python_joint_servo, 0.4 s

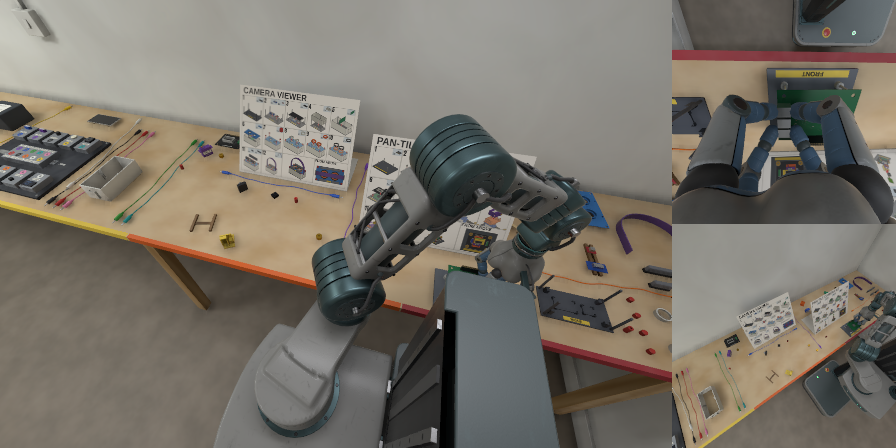R joints 108 44 23 106 -1 52 -106, -320 -340 79, 2 0 -100, 71 -70 1, 27, tips 0 -23 156, 23 0 157, 0 23 157, -22 0 157. Torso joints 553. Base. Head -74 50. Camera -40 89 720, 17 -62 -77, -96 -27 0
arm.servo_j([1.882, 0.764, 0.397, 1.854, -0.016, 0.904, -1.857])
arm.gripper.move(0.027)
arm.move_thumb(0.000, -0.023, 0.156)
arm.move_index(0.023, 0.000, 0.157)
arm.move_middle(0.000, 0.023, 0.157)
arm.move_ring(-0.022, 0.000, 0.157)
torso.move(0.553)
base.move(0.000, 0.000, 0.000)
head.move(-1.299, 0.878)

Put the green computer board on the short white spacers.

arm.servo_j([1.886, 0.770, 0.417, 1.860, -0.033, 0.886, -1.849])
arm.gripper.move(0.012)
arm.move_thumb(0.000, -0.017, 0.153)
arm.move_index(0.013, 0.000, 0.152)
arm.move_middle(0.000, 0.012, 0.152)
arm.move_ring(-0.011, 0.000, 0.151)
